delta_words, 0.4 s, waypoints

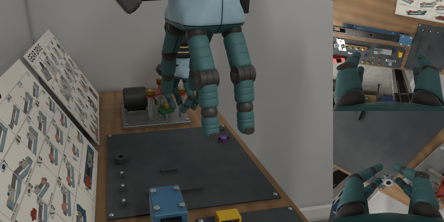R 38 324 803, 0 100 -1, -74 0 67, 19, tips 18 -19 130, 19 17 129, -19 24 131, -19 -23 131. L 36 130 337, 0 100 0, -31 0 95, 112, tips 19 66 131, 19 -66 131, -19 -66 131, -19 66 131. Base. Camera 1286, -1 39 92, 100 2 0

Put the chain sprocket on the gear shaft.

R left 51 up 45 away 137 ccw 11 open 1t500500500i500500500m500493498r500507498 L right 0 tipaway 0 B500500500
